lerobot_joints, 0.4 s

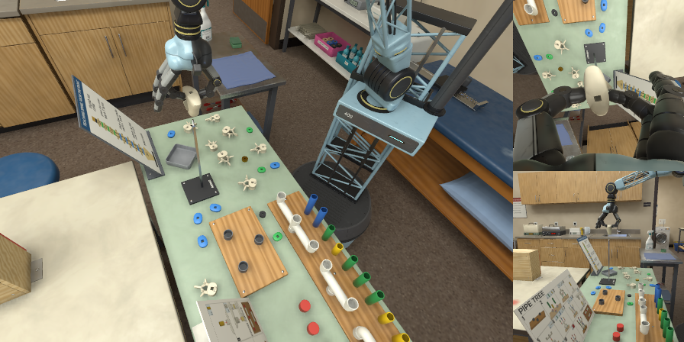R joints 28 29 -5 79 2 68 1, 700 -387 464, 6 -4 -100, 83 -55 7, 32, tips 0 -30 158, 30 95 176, 0 25 160, -30 94 176. Torso joints 502. Base. Camera 1106 129 934, -53 -34 -78, -62 78 8
{"j1.pos": 27.9, "j2.pos": 28.5, "j3.pos": -4.7, "j4.pos": 79.4, "j5.pos": 2.2, "j6.pos": 68.0, "j7.pos": 0.6, "grip.pos": 21, "thumb_x.pos": 0.0, "thumb_y.pos": -30.4, "thumb_z.pos": 157.8, "index_x.pos": 30.3, "index_y.pos": 94.5, "index_z.pos": 176.1, "middle_x.pos": 0.0, "middle_y.pos": 24.7, "middle_z.pos": 160.3, "ring_x.pos": -30.3, "ring_y.pos": 94.5, "ring_z.pos": 176.1, "t1.pos": 502.1, "forward.pos": 0.0, "left.pos": 0.0, "turn_left.pos": 0.0}

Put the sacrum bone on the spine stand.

{"j1.pos": 28.4, "j2.pos": 29.5, "j3.pos": -4.2, "j4.pos": 79.9, "j5.pos": 2.5, "j6.pos": 66.2, "j7.pos": -1.0, "grip.pos": 11, "thumb_x.pos": 0.0, "thumb_y.pos": -25.8, "thumb_z.pos": 155.9, "index_x.pos": 30.3, "index_y.pos": 94.2, "index_z.pos": 176.3, "middle_x.pos": 0.0, "middle_y.pos": 16.1, "middle_z.pos": 157.0, "ring_x.pos": -30.3, "ring_y.pos": 94.2, "ring_z.pos": 176.3, "t1.pos": 502.1, "forward.pos": 0.0, "left.pos": 0.0, "turn_left.pos": 0.0}
